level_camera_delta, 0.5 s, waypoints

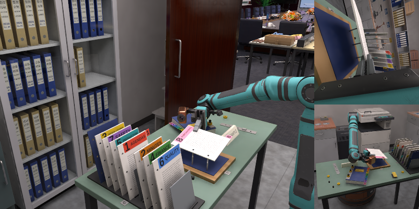R 178 580 1103, -37 22 -90, -14 -97 -18, 4. Base. Camera 695, 0 38 93, 100 0 0

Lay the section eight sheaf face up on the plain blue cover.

R498534496507499494496 B500500500
